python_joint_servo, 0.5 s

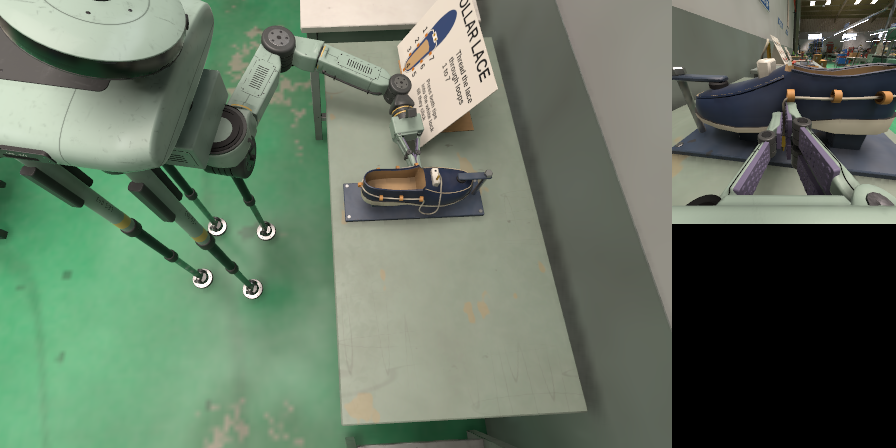R joints -88 89 103 97 3 62 101, 700 108 87, 32 -94 -11, -95 -32 1, 2. Torso joints 609. Base. Camera 560 -453 1024, -5 35 -93, 99 15 0
arm.servo_j([-1.543, 1.550, 1.792, 1.691, 0.053, 1.081, 1.756])
arm.gripper.move(0.002)
torso.move(0.609)
base.move(0.000, 0.000, 0.000)

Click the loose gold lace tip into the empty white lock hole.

arm.servo_j([-1.559, 1.459, 1.708, 1.696, 0.183, 1.081, 1.649])
arm.gripper.move(0.000)
torso.move(0.607)
